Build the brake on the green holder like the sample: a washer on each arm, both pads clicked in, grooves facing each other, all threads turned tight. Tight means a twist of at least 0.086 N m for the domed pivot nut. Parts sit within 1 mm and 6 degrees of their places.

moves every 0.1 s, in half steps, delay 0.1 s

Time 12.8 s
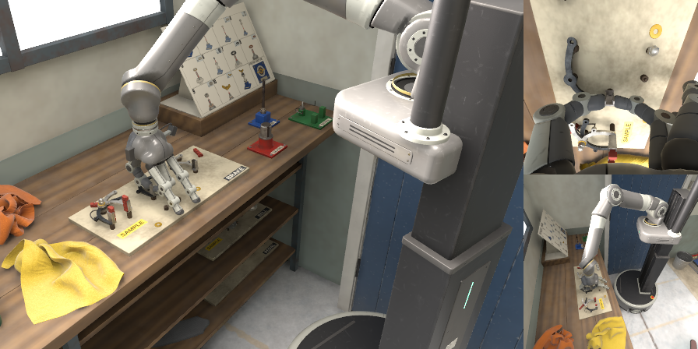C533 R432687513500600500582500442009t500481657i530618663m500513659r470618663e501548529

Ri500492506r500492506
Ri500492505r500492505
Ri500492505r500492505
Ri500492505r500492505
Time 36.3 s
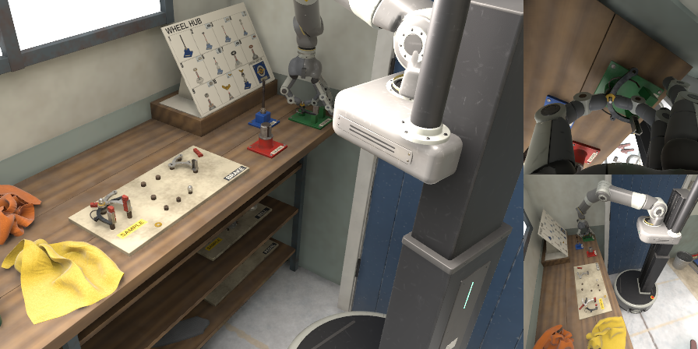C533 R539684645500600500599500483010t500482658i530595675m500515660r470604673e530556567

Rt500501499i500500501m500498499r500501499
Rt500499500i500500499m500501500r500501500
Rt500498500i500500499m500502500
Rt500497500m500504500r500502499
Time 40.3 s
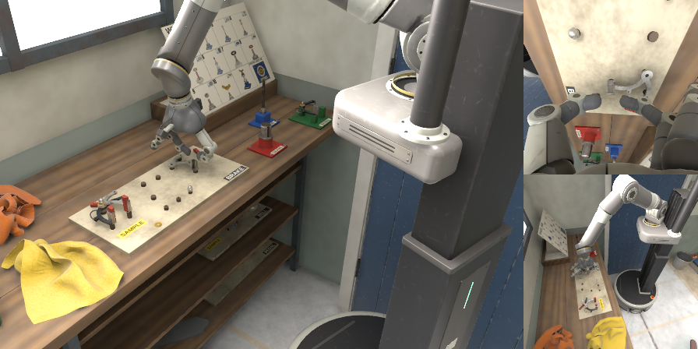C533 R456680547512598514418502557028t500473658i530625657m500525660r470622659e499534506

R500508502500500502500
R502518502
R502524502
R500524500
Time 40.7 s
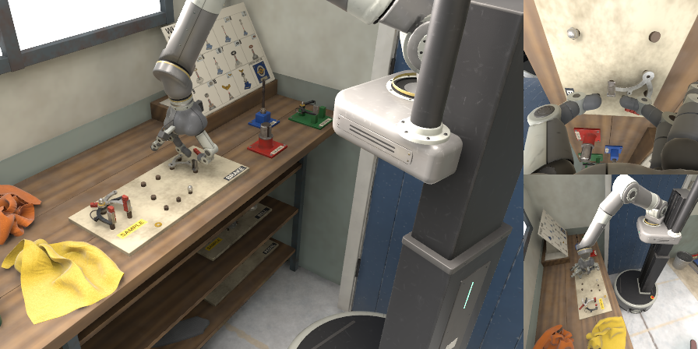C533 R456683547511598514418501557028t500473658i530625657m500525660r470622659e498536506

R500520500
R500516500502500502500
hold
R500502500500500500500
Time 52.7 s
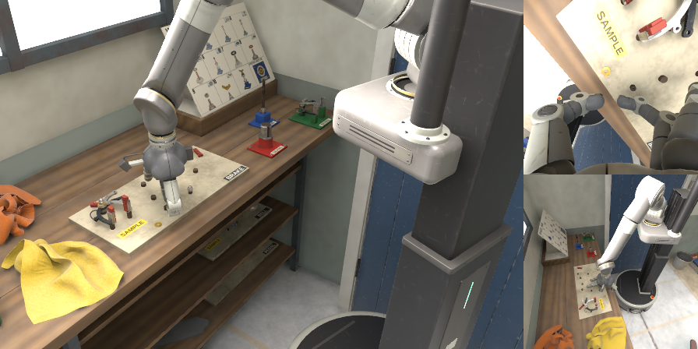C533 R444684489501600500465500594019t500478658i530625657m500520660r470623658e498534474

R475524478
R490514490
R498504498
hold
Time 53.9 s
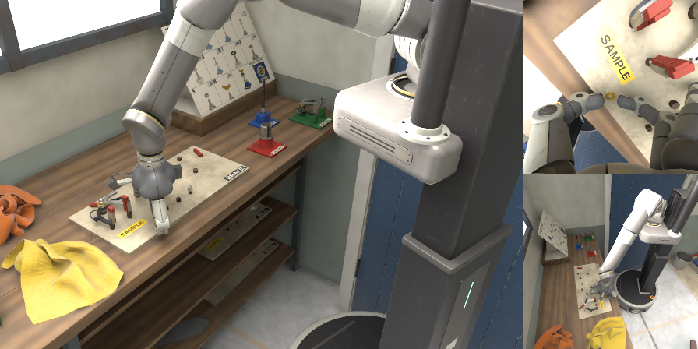C533 R440692487500600500465499594019t500478658i530625657m500520660r470623658e495541473

hold
hold
Rt500504500m500496500
hold
Rt500504500m500495500
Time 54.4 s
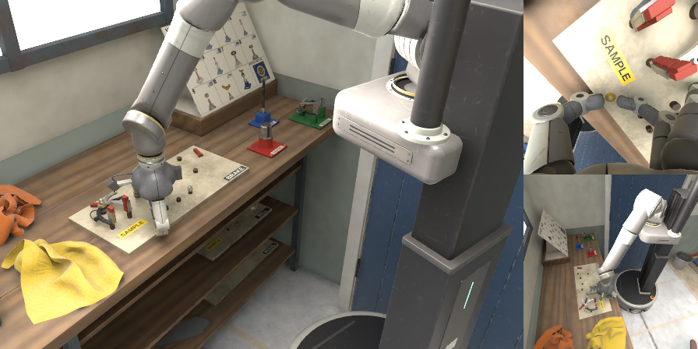C533 R440693487499600500465500594016t500479657i530625657m500518660r470623658e495542473

Rt500504501m500496501
Rm500496501
Rt500499500m500499500
Rt500500499i500497503m500497498r500499500
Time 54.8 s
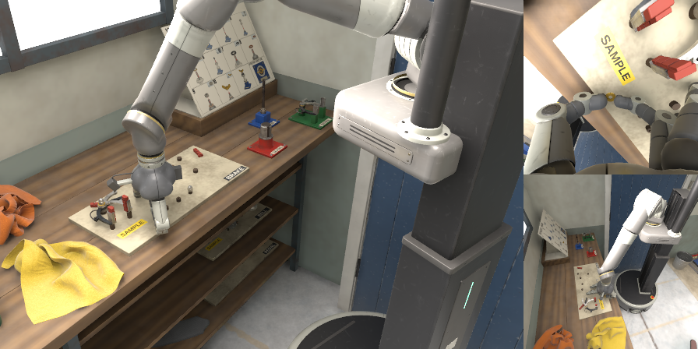C533 R440692487499600500465499594010t500482658i530625657m500515661r470623658e495542473

Rt500502498i500493506m500495496r500495504
Ri500493506m500495497r500492507
Rt500503498i500492506m500494497r500492506
Ri500492506r500492506
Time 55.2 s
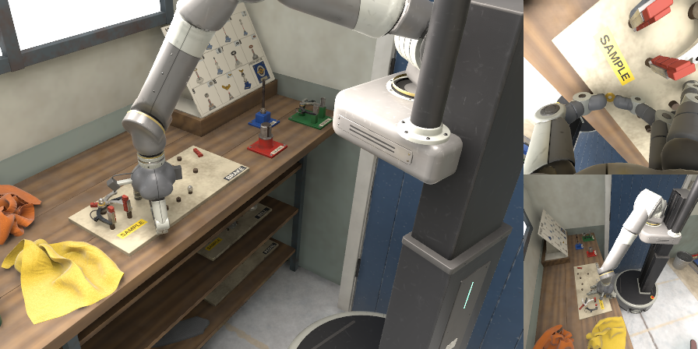C533 R440693487499600501465499594010t500481658i530618662m500515660r470618663e495542473

Rt500504498i500492506r500491506
Ri500492506
R502500498
R502488498i500492505r500492505
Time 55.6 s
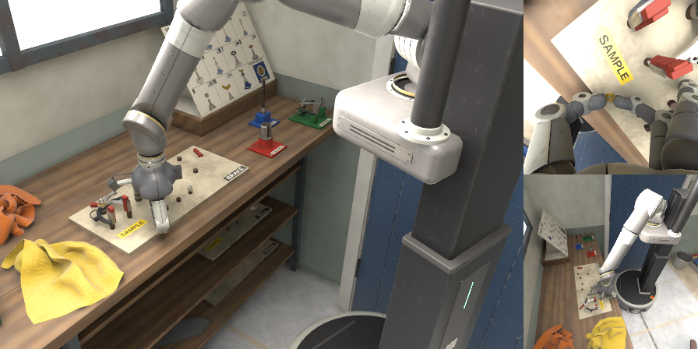C533 R440692487499600502465498594010t500481658i530614666m500515660r470614666e495541472

R506470499i500492505m500494498r500492505
R516446507i500492505r500492505
R532430516i500492505r500492505
R549418523i500493504r500492505
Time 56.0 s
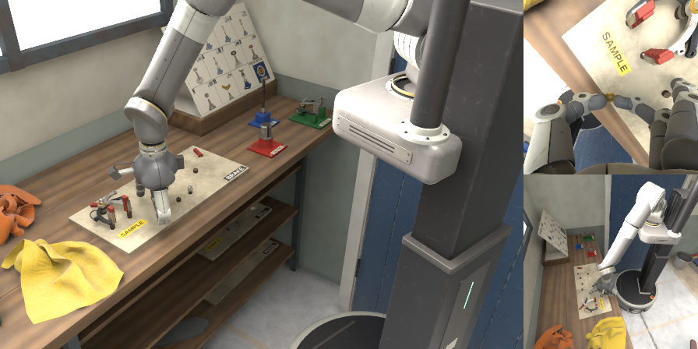C533 R443684488499600501465499594010t500481658i530605672m500515660r470605671e498535473

R565414532
R575422549500498498500
R578436564
R577454579500498498500i500498500r500501499
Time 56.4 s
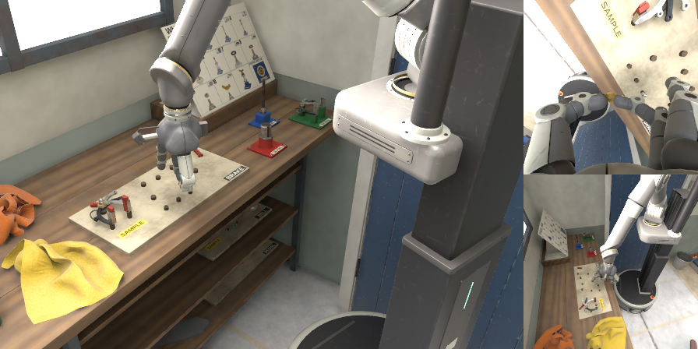C533 R459664499499600500464499593010t500481658i530599675m500515660r470598675e512513481

R577470591500496498500
R572484598500496498500i500498501r500500499
R569492603500496498500i500497501r500498501
R567498605r500497501
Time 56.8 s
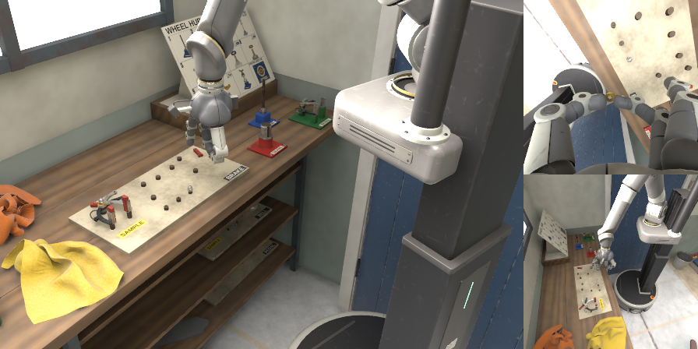C533 R476660520499600500461500592010t500481658i530597676m500515660r470598675e519505496

R565500603502498498500r500496501
R565500603502496498500
R565500603
R565500605500496500500
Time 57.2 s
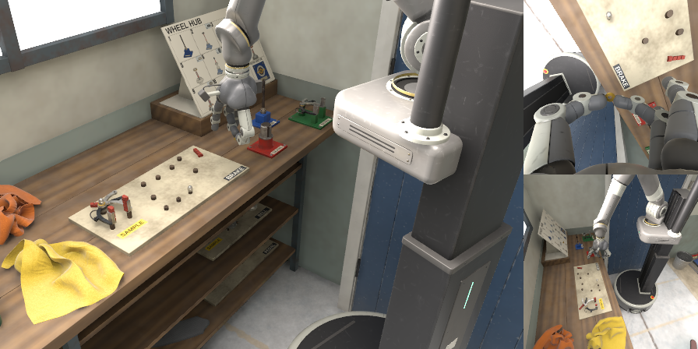C533 R490660543500600500459500591010t500481658i530594676m500515660r470594676e525504512

R565500605
R565500603502496500500
R565500603
R565500603500498500500
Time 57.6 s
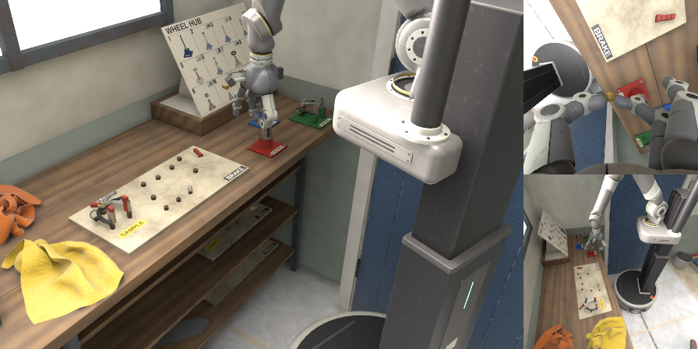C533 R505660567500600500456499590010t500481658i530594676m500515660r470594676e532504527

R565500603500496500500
R565500603e531516555
R565500601502498500500e529520553
R563500602502496500500e533522555
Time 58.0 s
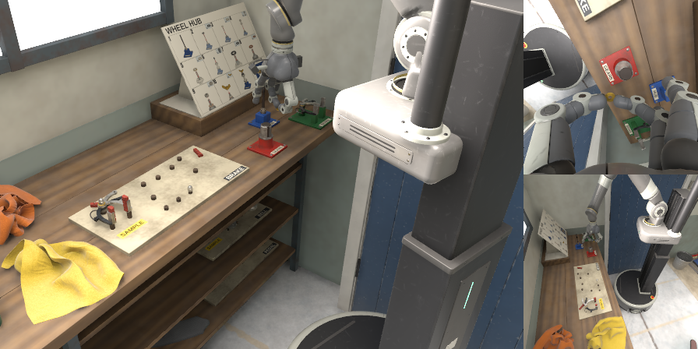C533 R519660590500600500454500589010t500481658i530594676m500515660r470594676e540508541

R565502603e535526556
R564504606502496500500e534532557
R558508607
R550518608500498500500
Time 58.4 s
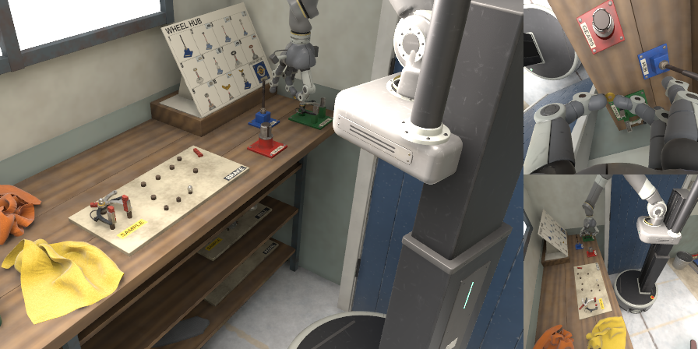C533 R533661614500600500451500587010t500481658i530594676m500515660r470594676e548515554

R542530608500498500500
R526542601502498500500
R511550589502498500500
R502552573
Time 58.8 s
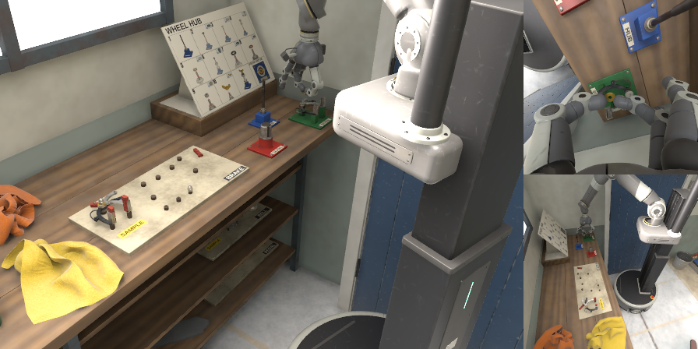C533 R539670636500600499450501586010t500481658i530594676m500515660r470594676e552531568

R497548556
R497540535502500502500
R498532519
R497518507
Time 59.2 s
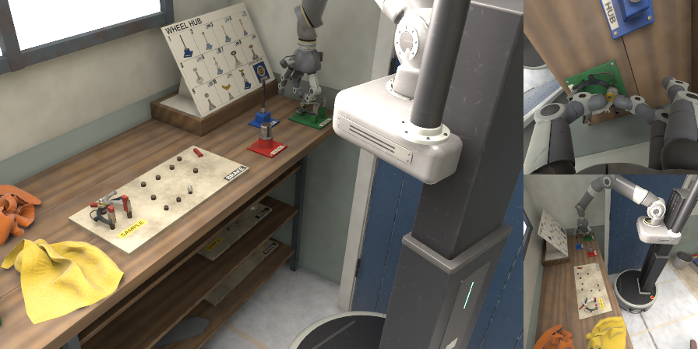C533 R539679645500600499450501586010t500481658i530594676m500515660r470594676e552543574

hold
hold
R500498500
hold
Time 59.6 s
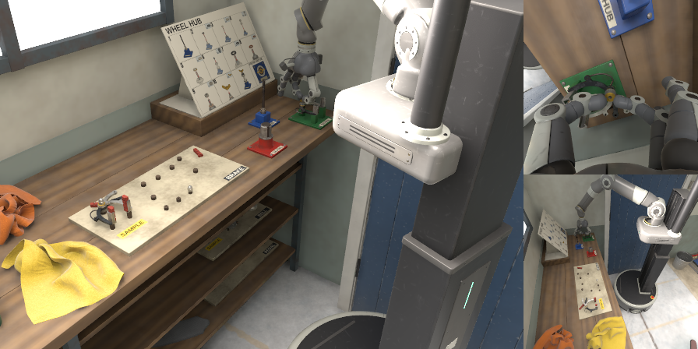C533 R539680645500600500450500586010t500481658i530594676m500515660r470594676e552544574

R502502502
R502504502
R502504500
R500504500
R500506500
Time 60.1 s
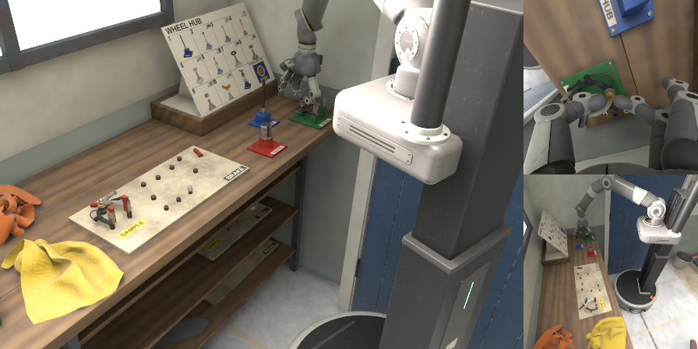C533 R539680646500600500450500586010t500481658i530594676m500515660r470594676e552544574

R500506500
R500504500
R500504498
R500504498
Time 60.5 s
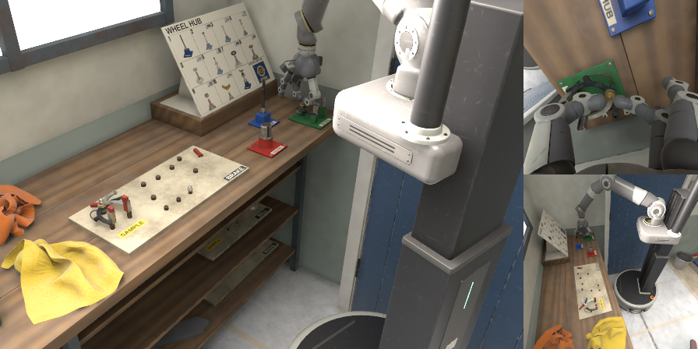C533 R539682646500600500450500586010t500481658i530594676m500515660r470594676e552545574

R500504500
hold
hold
hold
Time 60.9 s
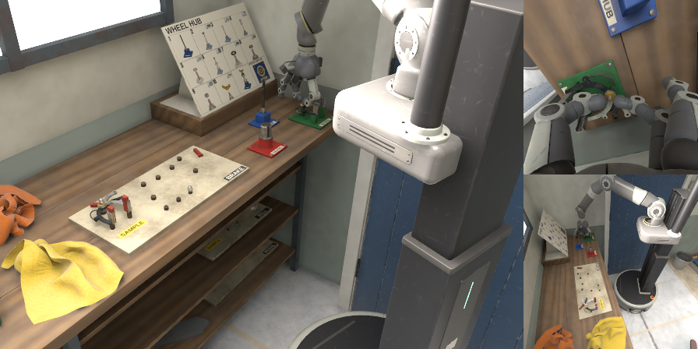C533 R539682646500600500450500586010t500481658i530594676m500515660r470594676e552546575

Rt500502499m500497498
Rt500499500m500499500
Rt500498500m500502500
Rt500497500m500503500
Ri500507497m500505500r500507497
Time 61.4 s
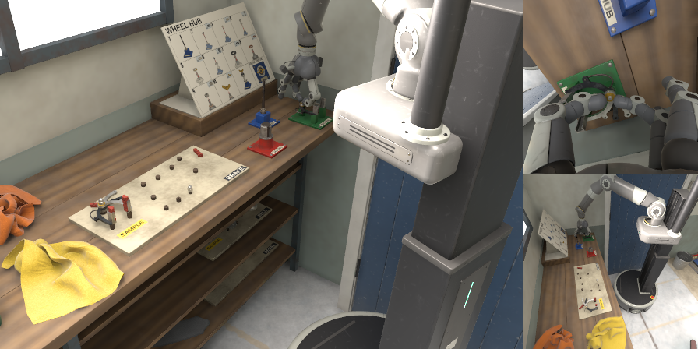C533 R539682646500600500450500586011t500480658i530594676m500515660r470594676e552546575

Ri500516492r500515492
Ri500517491m500502500r500522488
Ri500516490r500519488
Ri500515489r500515489
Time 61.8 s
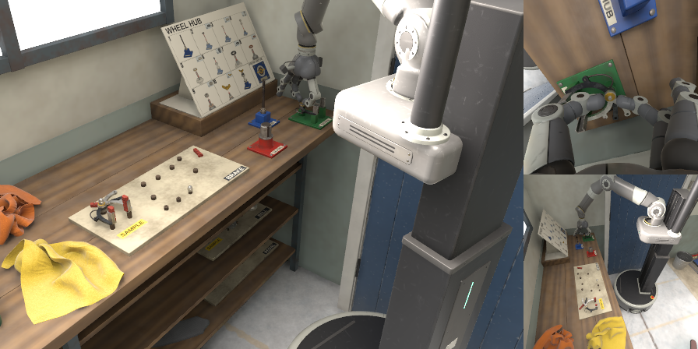C533 R539682646500600500450500586017t500479658i530608670m500519660r470608669e552546575

Ri500512491
R503492493i500508493r500506495
R505480485
R508466468t500499500m500501499
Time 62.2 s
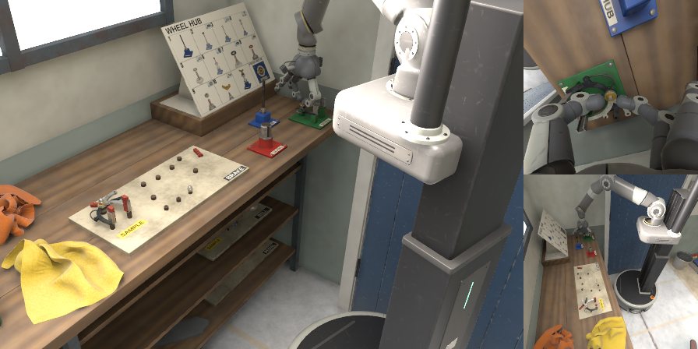C533 R539681645500600500450500586017t500478658i530623658m500519660r470624658e552543574

R514460446
R516460426500498500500m500501500
R514458406500496500500
R502462394498494498500
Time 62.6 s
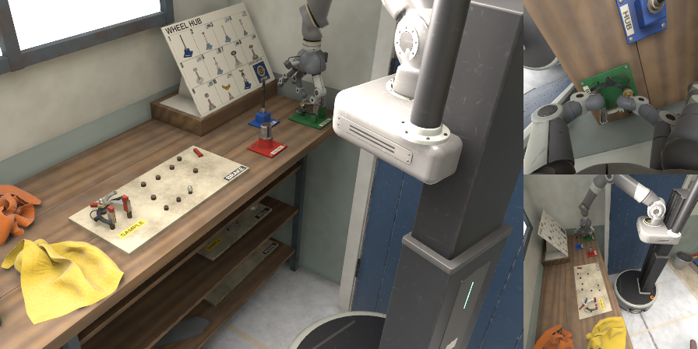C533 R542673631499600501449499586019t500478658i530624657m500520660r470625657e554526565

R484470389498492498500
R470478388498492498500
R460486388498490498500
R450490392498488498500
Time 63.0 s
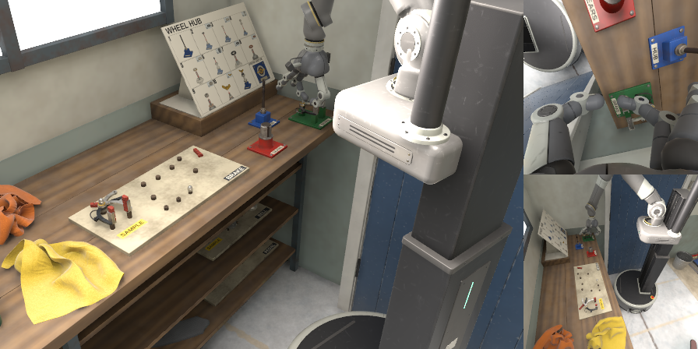C533 R539667609499600501444499583019t500478658i530624657m500520660r470625657e552515556

R443492395498488500500
R437494398500488500500
R436498401500488498500
R430498404498490498500
